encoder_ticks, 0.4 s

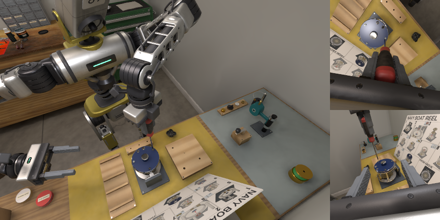R joints 92 101 -110 124 -8 39 -101, 367 -239 237, 44 88 -18, 89 -45 0, 66. L joints 124 10 -112 87 125 -79 85, 426 3 269, 0 0 -100, -31 95 0, 29. Torso joints 473. Base. Camera 716 -120 692, -55 37 -75, 60 80 -5
3100,3195,794,3453,1952,2486,901,66,3464,2165,773,3038,3474,1144,3012,29,473,0,0,2048

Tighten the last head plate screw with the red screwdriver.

3100,3196,795,3454,1950,2486,903,66,3472,2165,765,3041,3481,1149,3070,0,472,0,0,2048
